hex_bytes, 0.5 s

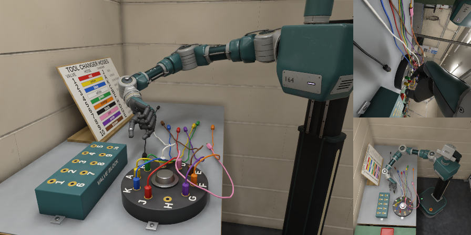R -122 311 736, -21 53 -82, 97 3 -23, 17, tips 15 25 125, 15 69 126, 7 44 75, -10 40 66, -22 39 60. Base. Camera 404, 0 32 95, 100 -1 0

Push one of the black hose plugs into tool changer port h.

A058627C152D87A582D37800800800800800800800800800800800800800800800800800800
